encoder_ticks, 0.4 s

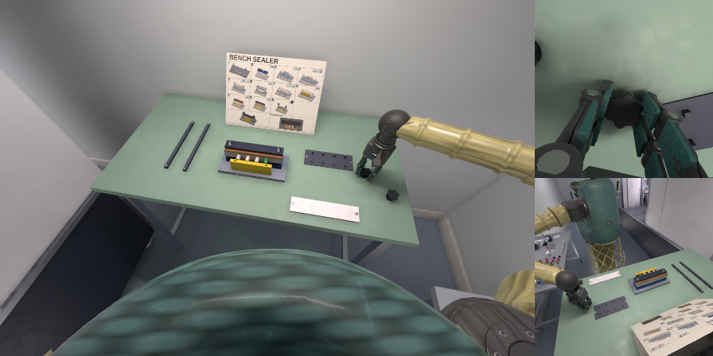R joints 76 73 90 115 -100 -79 -92, 619 -417 29, 0 0 -100, 71 70 -1, 36. Torso joints 716. Base. Head -3 54. Camera 124 -5 695, 59 -3 -81, -5 -100 0
2911,2880,3066,3355,912,1144,1005,36,716,0,0,2048,2012,2661

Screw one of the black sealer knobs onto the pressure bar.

2911,2879,3088,3364,919,1121,1000,29,715,0,0,2048,2012,2661
